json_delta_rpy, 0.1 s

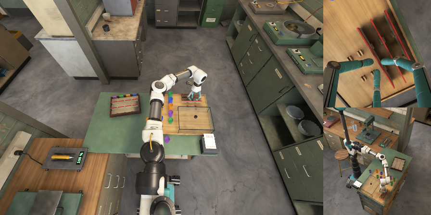R -282 -785 73, 0 0 -100, -86 -51 0, 20, tips 0 -16 199, 14 9 199, -14 8 199. Base. Head -88 58. Camera -23 -84 1051, 2 -52 -85, -100 -3 0

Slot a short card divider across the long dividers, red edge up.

{"arm": {"position": {"x": 0.2, "y": 0.1, "z": -0.5}}}
